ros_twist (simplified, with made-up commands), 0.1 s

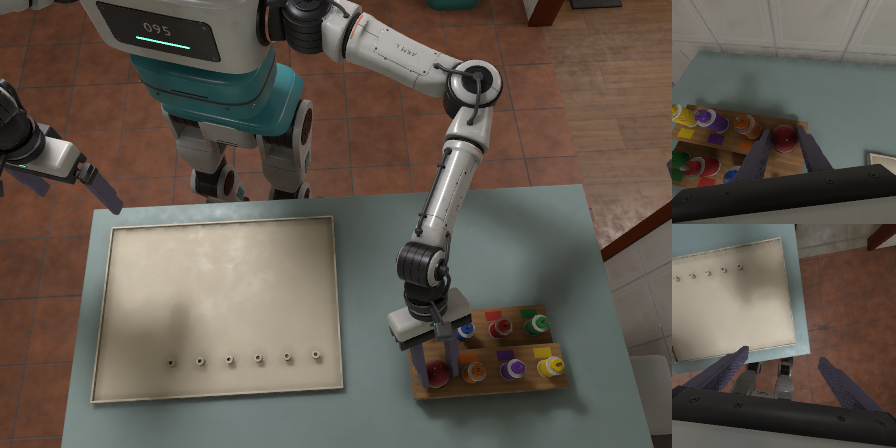R 435 -68 244, 0 0 -100, 0 -100 0, 128. L 544 606 76, 46 34 -82, 59 -81 0, 47. Base. Camera 691 455 1030, -37 -10 -92, -25 97 0

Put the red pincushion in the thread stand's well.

right_twist: {linear: {x: 0.000, y: 0.000, z: 0.000}, angular: {x: 0.00, y: 0.00, z: 0.00}}
right_gripper: {position: 0.128}
left_twist: {linear: {x: 0.000, y: 0.000, z: 0.000}, angular: {x: 0.00, y: 0.00, z: 0.00}}
left_gripper: {position: 0.058}
cmd_vel: {linear: {x: 0.000, y: 0.000}, angular: {z: 0.00}}
